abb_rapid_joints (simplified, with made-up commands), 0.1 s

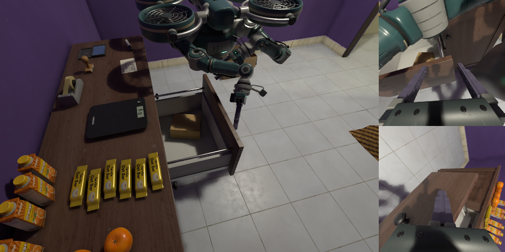R joints 87 -6 -84 48 -142 86 2, 554 -67 734, 63 -34 -69, 51 -48 71, 0. L joints 63 34 -51 127 91 -67 163, 258 -58 795, -1 -82 -57, -98 12 -15, 80. Torso joints 273. Camera 993 -359 1343, -62 14 -77, 24 97 -2
T_ROB_R: MoveAbsJ [87.0,-5.8,-83.5,47.5,-142.5,85.9,2.2], v10, fine, tool0;
T_ROB_R: g_MoveTo 0.0;
T_ROB_L: MoveAbsJ [63.1,33.7,-50.6,127.2,90.7,-67.0,163.5], v10, fine, tool0;
T_ROB_L: g_MoveTo 80.0;
Set_torso [272.6];

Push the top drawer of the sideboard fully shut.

T_ROB_R: MoveAbsJ [86.9,-6.0,-84.0,47.5,-143.1,86.4,3.3], v20, fine, tool0;
T_ROB_R: g_MoveTo 0.3;
T_ROB_L: MoveAbsJ [63.2,33.6,-50.6,127.1,90.7,-67.0,163.5], v10, fine, tool0;
